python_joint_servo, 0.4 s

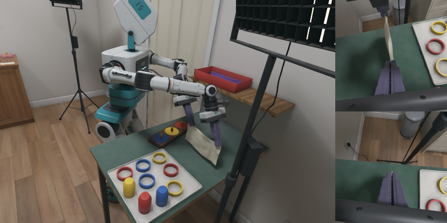R joints 102 31 -112 62 -100 72 74, 688 -340 164, 36 -30 -88, -64 -77 -1, 2. L joints 87 -8 -89 74 59 -63 48, 540 -218 166, 47 -40 -79, -64 -77 0, 2. Torso joints 337. Base. Camera 623 -1126 723, -22 85 -48, 96 29 8
right.servo_j([1.787, 0.539, -1.960, 1.080, -1.748, 1.249, 1.292])
right.gripper.move(0.002)
left.servo_j([1.524, -0.138, -1.548, 1.290, 1.037, -1.106, 0.843])
left.gripper.move(0.002)
torso.move(0.337)
base.move(0.000, 0.000, 0.000)

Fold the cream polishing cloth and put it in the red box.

right.servo_j([1.930, 0.614, -1.947, 1.256, -1.714, 1.341, 1.415])
left.servo_j([1.651, -0.075, -1.492, 1.421, 1.133, -1.218, 0.793])
left.gripper.move(0.000)
torso.move(0.336)
